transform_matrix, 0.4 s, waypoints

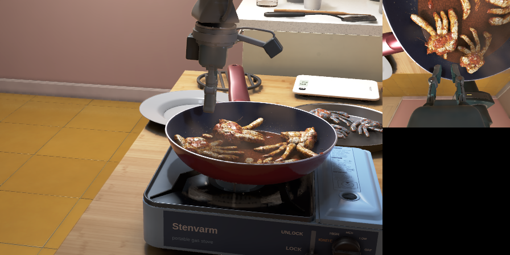R 491 315 177, -5 -1 -100, 20 -98 0, 19. Camera 741 -532 477, -29 88 -36, 95 32 1
matrix: 0.979 0.198 -0.050 0.491 0.198 -0.980 -0.014 0.315 -0.052 0.004 -0.999 0.177; gripper: 0.019

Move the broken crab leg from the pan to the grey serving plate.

matrix: 0.976 0.213 -0.052 0.491 0.212 -0.977 -0.015 0.316 -0.054 0.004 -0.999 0.172
